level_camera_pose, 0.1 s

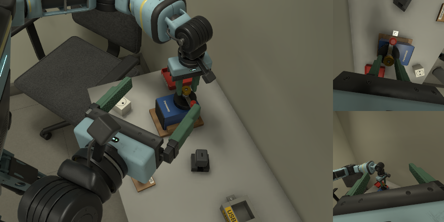R 3 388 301, 52 7 85, 85 -12 -51, 110. L 89 741 618, 1 100 0, -95 0 -30, 36. Base. Camera 884, 3 81 59, 100 -4 0
R501597325552507585585488449110 L522685405501600500405500470036 B500500500

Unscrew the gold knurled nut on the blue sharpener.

L522685405500600500402500520036
